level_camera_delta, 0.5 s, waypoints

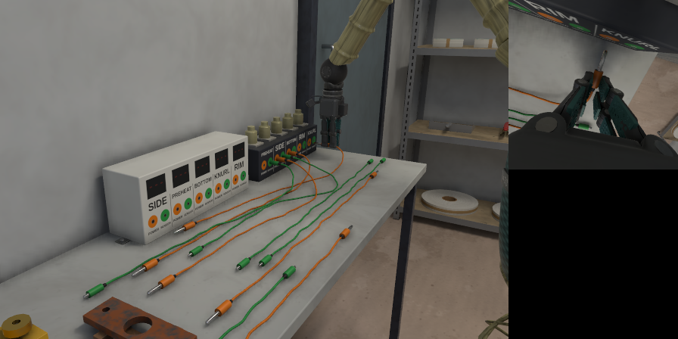R 252 374 1409, 0 100 1, 54 -1 84, 13. Camera 433, 0 32 95, 100 1 0

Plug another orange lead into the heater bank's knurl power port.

R492500505500499500488
